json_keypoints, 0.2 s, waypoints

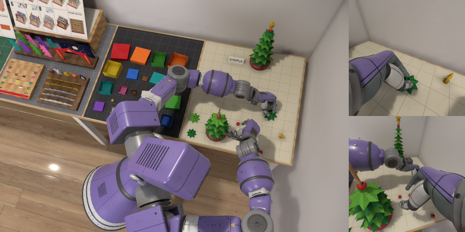R 478 119 154, -23 39 -89, 86 51 0, 21, tips 15 22 124, 15 72 125, 6 44 72, -10 40 65. L 673 190 25, 15 -55 -82, -96 -27 0, 4, tips 15 -33 125, 15 -60 126, 6 -44 74, -10 -40 66. Base. Camera 191 -259 1437, 2 37 -93, 96 -25 -8
{"right": {"points": [506.1, 71.7, 260.9, 460.4, 108.5, 154.3, 496.0, 129.6, 154.3], "thumb": [15.2, 21.6, 124.4], "index": [15.3, 72.0, 125.5], "middle": [6.3, 43.9, 71.8], "ring": [-9.9, 40.1, 65.1]}, "left": {"points": [655.0, 256.2, 123.8, 661.7, 186.7, 25.4, 685.0, 193.2, 25.4], "thumb": [14.8, -32.7, 124.7], "index": [15.4, -60.3, 126.0], "middle": [6.1, -43.6, 74.1], "ring": [-9.8, -40.2, 66.3]}, "base": [0.0, 0.0, 0.000]}

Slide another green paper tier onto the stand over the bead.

{"right": {"points": [540.0, 63.7, 226.4, 494.4, 100.4, 119.6, 530.5, 121.6, 119.7], "thumb": [15.5, 21.4, 124.4], "index": [14.7, 72.1, 125.0], "middle": [6.3, 43.9, 73.8], "ring": [-9.9, 40.3, 66.1]}, "left": {"points": [651.8, 256.2, 132.2, 660.5, 187.4, 33.8, 679.7, 192.7, 33.8], "thumb": [15.4, -36.7, 123.2], "index": [15.9, -55.3, 124.5], "middle": [5.8, -43.9, 74.1], "ring": [-9.8, -40.2, 65.3]}, "base": [-0.1, -0.1, 0.000]}
